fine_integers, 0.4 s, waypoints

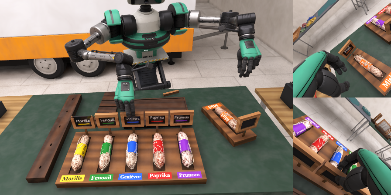R 639 -233 959, 5 -2 -100, 97 -22 5, 7, tips 16 35 124, 23 57 125, 7 56 124, -10 43 56, -22 42 51. L 628 269 1050, 1 0 -100, -96 27 -1, 23, tips 15 -28 124, 24 -66 125, 6 -66 125, -10 -40 66, -22 -39 60. Base. Camera 1283 -312 1485, -80 18 -57, 26 96 -5
63900,-23320,95935,24246,19308,387,715,1645,3471,12419,2344,5725,12495,664,5647,12386,-994,4326,5582,-2227,4193,5131,62806,26907,104960,-19009,24967,-126,2338,1469,-2775,12404,2366,-6623,12524,614,-6603,12521,-980,-4041,6609,-2161,-3918,5955,0,0,0

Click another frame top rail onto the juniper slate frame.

63867,-23438,96064,24300,19358,188,0,2145,7671,10019,1925,3658,11525,464,3747,11386,-999,4336,5541,-2196,4190,5143,63038,26849,104847,-19017,24980,-95,2329,1524,-2802,12396,2364,-6629,12523,540,-6527,12508,-984,-4040,6618,-2144,-3920,5963,2,-4,2
